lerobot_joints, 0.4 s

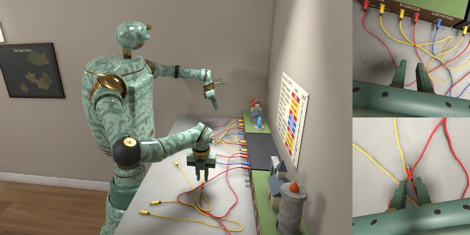R joints 58 53 -69 108 98 -96 -6, 436 -242 57, 1 12 -99, 100 -6 1, 21. L joints 64 69 -62 120 93 -95 77, 468 328 168, 34 -1 -94, -2 -100 0, 21. Torso joints 337. Base. Camera 518 -1057 641, -20 91 -36, 98 20 -5
{"right_j1.pos": 58.4, "right_j2.pos": 53.1, "right_j3.pos": -69.3, "right_j4.pos": 107.9, "right_j5.pos": 98.4, "right_j6.pos": -96.4, "right_j7.pos": -6.5, "right_grip.pos": 19, "left_j1.pos": 64.2, "left_j2.pos": 69.2, "left_j3.pos": -62.2, "left_j4.pos": 120.3, "left_j5.pos": 92.9, "left_j6.pos": -95.0, "left_j7.pos": 76.7, "left_grip.pos": 19, "t1.pos": 336.9, "forward.pos": 0.0, "left.pos": 0.0, "turn_left.pos": 0.0}

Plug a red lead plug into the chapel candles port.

{"right_j1.pos": 56.6, "right_j2.pos": 55.0, "right_j3.pos": -68.4, "right_j4.pos": 106.5, "right_j5.pos": 97.9, "right_j6.pos": -94.3, "right_j7.pos": -11.8, "right_grip.pos": 15, "left_j1.pos": 64.2, "left_j2.pos": 69.2, "left_j3.pos": -62.2, "left_j4.pos": 120.4, "left_j5.pos": 92.9, "left_j6.pos": -95.1, "left_j7.pos": 76.9, "left_grip.pos": 19, "t1.pos": 336.9, "forward.pos": 0.1, "left.pos": 0.0, "turn_left.pos": 0.0}
